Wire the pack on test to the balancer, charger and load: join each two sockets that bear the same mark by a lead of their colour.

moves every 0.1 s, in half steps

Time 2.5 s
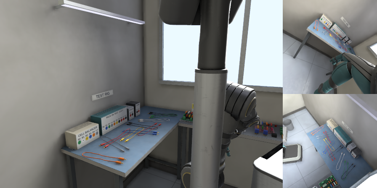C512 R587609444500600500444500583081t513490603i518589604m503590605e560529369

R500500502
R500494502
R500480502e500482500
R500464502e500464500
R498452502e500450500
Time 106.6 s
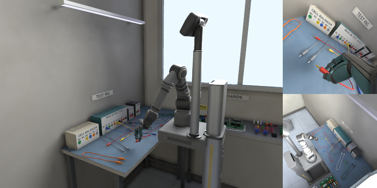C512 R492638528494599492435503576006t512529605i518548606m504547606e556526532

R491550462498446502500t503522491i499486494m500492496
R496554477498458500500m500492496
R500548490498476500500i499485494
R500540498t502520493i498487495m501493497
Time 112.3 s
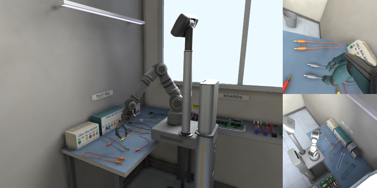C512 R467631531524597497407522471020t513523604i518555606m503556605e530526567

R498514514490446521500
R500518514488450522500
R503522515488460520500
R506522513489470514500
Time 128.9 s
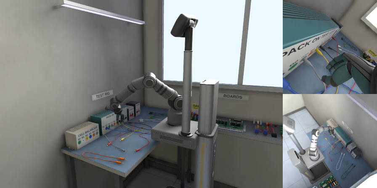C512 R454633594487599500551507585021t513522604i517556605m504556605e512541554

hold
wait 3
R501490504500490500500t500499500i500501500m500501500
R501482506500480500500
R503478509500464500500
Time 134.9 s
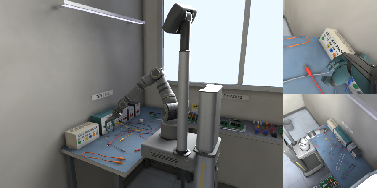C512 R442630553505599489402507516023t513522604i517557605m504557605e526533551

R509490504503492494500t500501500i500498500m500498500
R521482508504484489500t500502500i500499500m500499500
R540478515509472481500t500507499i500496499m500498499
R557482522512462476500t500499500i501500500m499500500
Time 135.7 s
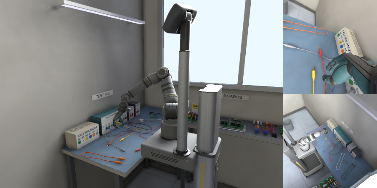C512 R460626560528596511407529479016t513526604i518554605m504555605e537533555

R586500529515446482500t500499500i500501500m500500501
R592502533514446488500i500502501m500501501
R598504534509444494500m500501500
R601506536505444497500e593522512
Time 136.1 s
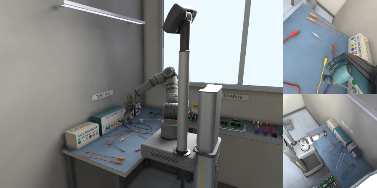C512 R477627566527592528420538453018t513525604i518555606m504555605e548533555

R603508537498442500500e606540519
R603510539491444503500t500499501
R601512538483446505500
R597514539475448504500
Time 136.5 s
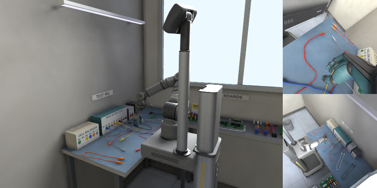C512 R495628573515594529440532427019t513523605i518555606m504555605e567542558

R591518538469450503500
R583522535465452500500
R573526533464456498500
R562530529467458494500
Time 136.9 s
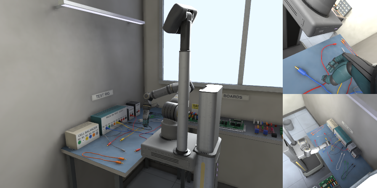C512 R509632578508599513464515408019t513523605i518555606m504555605e577554562

R545530522471466493500
R528528513479474492500
R513522506487484494500
R506516503493490495500
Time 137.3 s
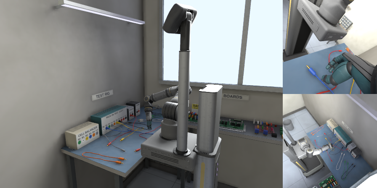C512 R514637580510599501479504402019t513523605i518555606m504555605e574561567

hold
hold
R498500502500500500500
hold
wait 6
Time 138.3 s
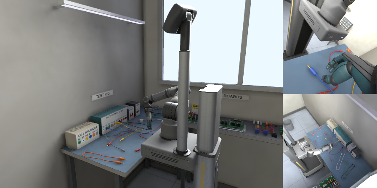C512 R514638580511599500480503402019t513523605i518555606m504555605e573562568

R508512499500506500500
R517526497500512500500
R525542494500516500500
R525548494500516500500
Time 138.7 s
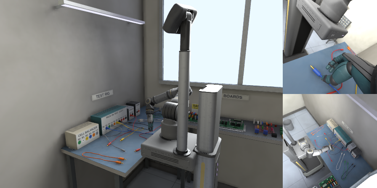C512 R518643580511599500473503404019t513523605i518555606m504555605e575563567

R517544495500512500500
R509538497e510522502
R502530498
R500526500
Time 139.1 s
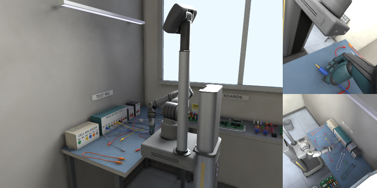C512 R519649579511599499469503405019t513523605i518555606m504555605e577567567

R500518500
hold
Rm500501501
hold
Rm500502502
Rt500504500i500497500m500500502
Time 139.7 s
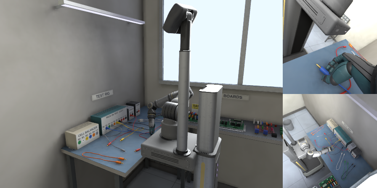C512 R519650579510599499469502405018t513524605i518555605m504554604e577567567

Rt500506500i500495500m500497501
Rt500506500i500494500
Rt500506500i500493500m500497501
Rt500506500i500493500m500496501
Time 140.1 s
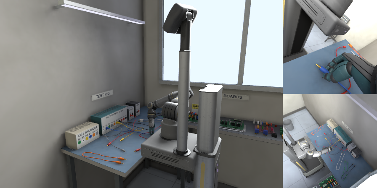C512 R519650579510599499470502405010t513529605i518552607m504552605e577567567

Rt500501499i500497499m500496500
Rm500495500
Rt500507498i500491497m500499499
R501508506t501515496i499487497m500497499
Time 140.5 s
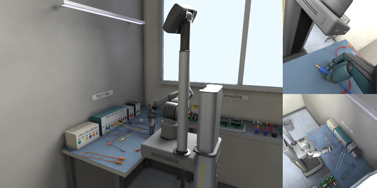C512 R519650579510599499470502405008t512529605i518550606m504550605e577567567

Rt502523492i499484495m500495498
Rt503524490i498482493m500494497
Ri498481492m500493497
hold
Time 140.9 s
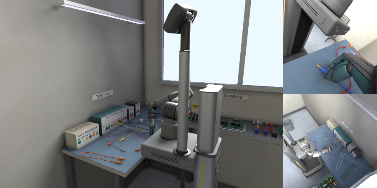C512 R520650579511599499470502405006t511531605i513550606m503549604e577567567

hold
hold
R497488504
R497464504
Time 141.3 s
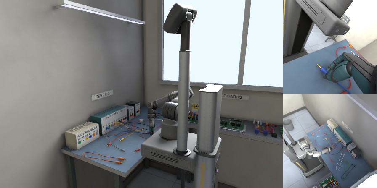C512 R519649579511599499469502405006t512531605i513550606m503548604e577567567

R498430502
R498404500t502517494i503485495m501497499
R498388500e509448471
R498386500t503519493i503484494e509454471
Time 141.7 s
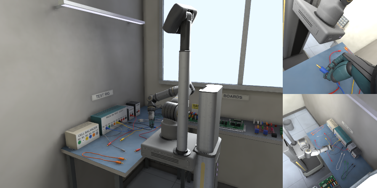C512 R519635579511599500469503405007t512530605i516550607m504549605e578559563

R500400500t503521492i501483493m500495498
R500424500t504523490i500482492
R500456500
hold
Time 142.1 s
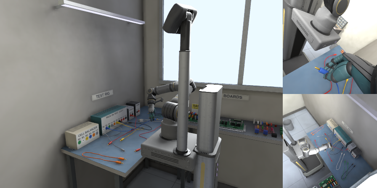C512 R519621579511599500469503405006t511530605i522547606m504550605e579553560

Ri495485494
hold
hold
hold
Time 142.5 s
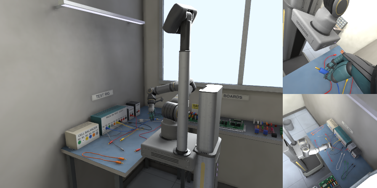C512 R519620579511599499469503405006t510531605i520548606m504550605e579553559

hold
B501500500
R498498502 B509499501
B523499503
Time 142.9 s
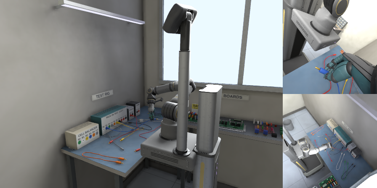C512 R518620580510599500470503405006t510531605i520548606m504550605e578553560

B533499505
B531499504
B517499502
R507498497
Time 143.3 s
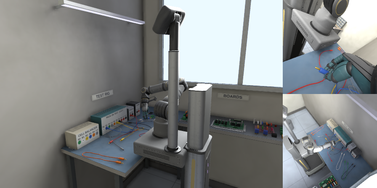C512 R507620586511599499471503404006t510531605i520548606m504550605e568553567

R507498495
hold
hold
hold
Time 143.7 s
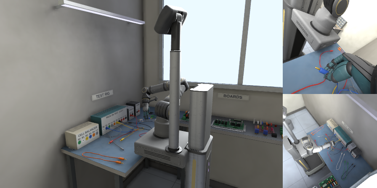C512 R509620585511599500470503405006t510531605i520548606m504550605e569553566

hold
R488484508502506500500
R477470514502514498500
R461464515507530497500
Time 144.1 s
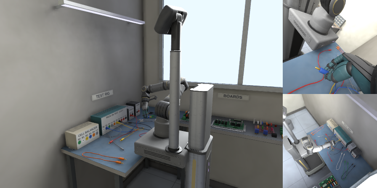C512 R507617587511599500466504406006t510531605i520548606m504550605e568552566

R448468509509544495500
R439476501511554494500
R436484495510558492500
R437490491510558492500
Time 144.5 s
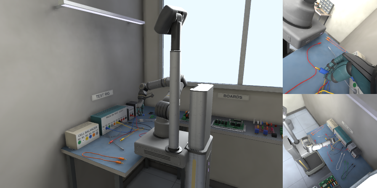C512 R496613587516599502438512422006t510531605i520548606m504550605e565547565

R437496489508558491500
R435498487508560491500
R436502485506560491500
R436504483506560491500
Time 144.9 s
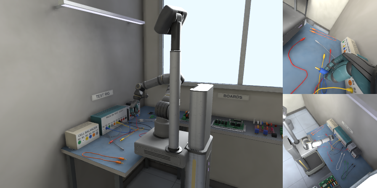C512 R485613585522597499416519450006t510531605i520548606m504550605e559540561

R438506483503558492500
R438508483503558492500
R436508481501560492500
R436510481501560494500
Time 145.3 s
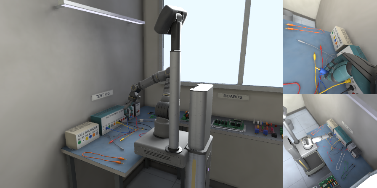C512 R476614582526596493405524479006t510531605i520548606m504550605e551533558

R439510479501560494500
R441512479499560496500
R441512479499560496500
R439514477498560498500
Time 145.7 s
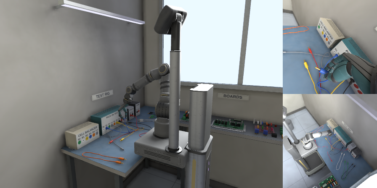C512 R464616577525595482406528518006t510531605i520548606m504550605e540527553

R439514477500560498500
R441516475500560500500
R443516476500560502500
R444518474500560502500
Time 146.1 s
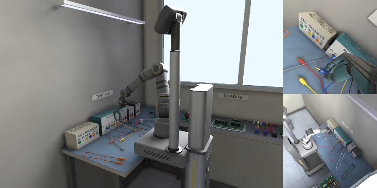C512 R455619573518595475416528547006t510531605i520548606m504550605e528524547

R444518474500560502500
R444518472501560504500
R444518472503560505500
R446518470505560505500
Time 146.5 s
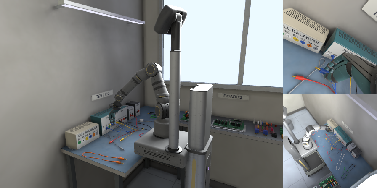C512 R443623567505596471442526577006t510531605i520548606m504550605e518524542

R447520468505560505500
R449520467507560505500e445514480
R449522467507560505500
R449522467509560504500
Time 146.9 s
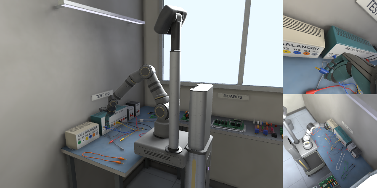C512 R434626562493597475472522593006t510531605i520548606m504550605e508526538

R449524465509560504500
R452524463510560502500
R456526464512560502500
R458528462512560500500
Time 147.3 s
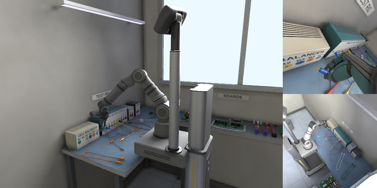C512 R425631556485598486507516599006t510531605i520548606m504550605e496532534

R460530460512560500500
R465532459512558500500
R470534460511556498500
R482530464509546497500
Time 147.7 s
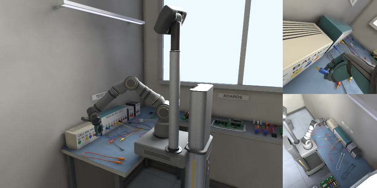C512 R419637549483598499541508591006t510531605i520548606m504550605e484542529

R491524472507536497500
R497518481504522499500
R500512488502514498500
hold
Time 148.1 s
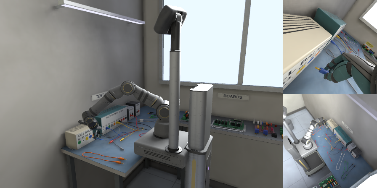C512 R418640545484599504554505584006t510531605i520548606m504550605e479549526

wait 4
R502500502
R504500503
hold
R502498502
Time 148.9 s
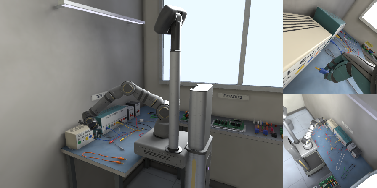C512 R419640546484599504554505584006t510531605i520548606m504550605e479549526

hold
hold
R497498504498508498500
R495498505495518493500
R492500509492526490500
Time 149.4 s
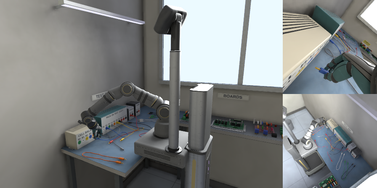C512 R418640546487599503559505580006t510531605i520548606m504550605e478551527

R490500510490530488500
R492500509492526490500
R493498507493520493500
R495498505495514495500
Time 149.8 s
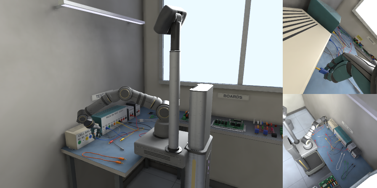C512 R417640547493600500571505570006t510531605i520548606m504550605e474558528

R497498506496510497500
hold
hold
hold
R500500500505498505500
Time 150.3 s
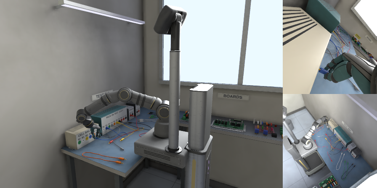C512 R416640547494600499573505568006t510531605i520548606m504550605e473560529

R498500500510496510500
R498500500517494517500
R498498502522492522500e513468486
R498500500522492524500
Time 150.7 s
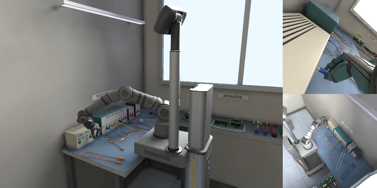C512 R416640548485599508571505571006t510531605i520548606m504550605e475556527

R496500499519494520500
R493500503512496512500
R489498506
R488498510
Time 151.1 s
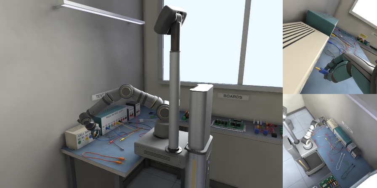C512 R414640548476596516568505573006t510531605i520548606m504550605e476554525

R488498512
R488500510
R488500510
R490500508
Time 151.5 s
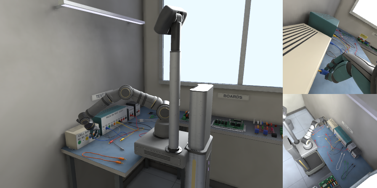C512 R412640549476596516568505573005t507532604i519547606m504552606e475556525

R495498505
hold
hold
R509498497
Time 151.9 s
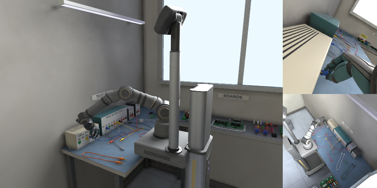C512 R411640550476596516568505573004t505533604i519546606m504552606e475556525

R518500493t509515495i498490496m500493497
R522500488
R524500488t508515495
hold
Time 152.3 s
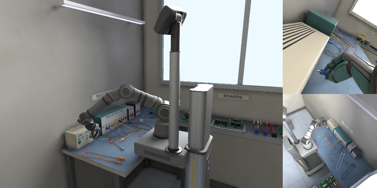C512 R414640548476596516568505573004t506532604i520546606m503552606e476553525

R509498497
hold
R502500500
hold
R504500501
R513498494
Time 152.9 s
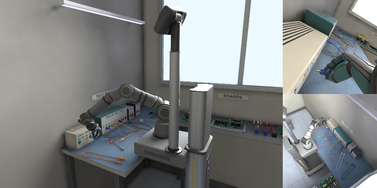C512 R416640547476596516568505573004t506532604i519546606m503552606e477552524

R522498488500498500500
R522498488497490495500
R515498495492482490500
R506498501488478486500
